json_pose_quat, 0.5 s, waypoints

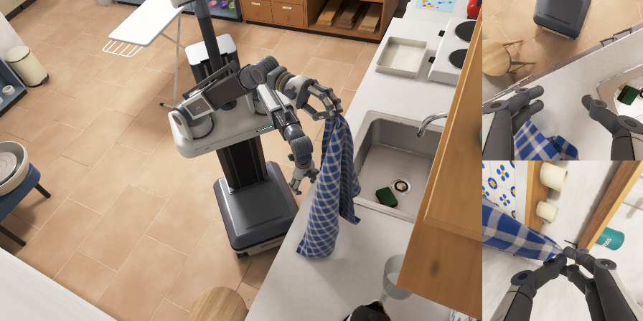R 699 198 1606, 89 45 -9, -10 39 92, 0, tips 0 -2 145, 12 9 148, -12 -4 145. L 541 162 1062, 0 1 -100, -28 96 1, 54, tips 0 36 145, 12 -35 147, -12 -35 146. Camera 1329 -107 2336, -62 4 -78, 28 94 -17
{"right": {"position": [0.699, 0.198, 1.606], "rotation": [0.462, 0.254, 0.694, 0.490], "gripper": 0.000, "thumb": [0.000, -0.002, 0.145], "index": [0.012, 0.009, 0.148], "middle": [-0.012, -0.004, 0.145]}, "left": {"position": [0.541, 0.162, 1.062], "rotation": [0.001, -0.139, 0.990, 0.003], "gripper": 0.054, "thumb": [0.000, 0.036, 0.145], "index": [0.012, -0.035, 0.147], "middle": [-0.012, -0.035, 0.146]}}

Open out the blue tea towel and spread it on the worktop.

{"right": {"position": [0.715, 0.257, 1.551], "thumb": [0.000, 0.025, 0.127], "index": [0.012, -0.018, 0.134], "middle": [-0.012, -0.021, 0.134]}, "left": {"position": [0.585, 0.125, 1.044], "rotation": [0.003, -0.199, 0.980, 0.001]}}
